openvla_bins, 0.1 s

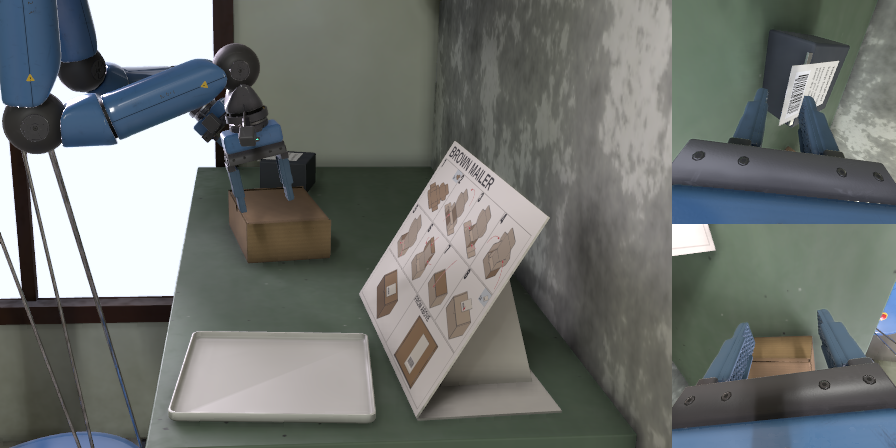R -118 -44 1585, 18 92 35, -95 25 -18, 70. L -212 -176 2227, 71 69 10, 68 -66 -32, 36. Base. Camera 593, 2 -95 -30

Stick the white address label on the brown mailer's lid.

128 128 128 128 128 128 191 132 125 126 127 129 126 0 128 128 128
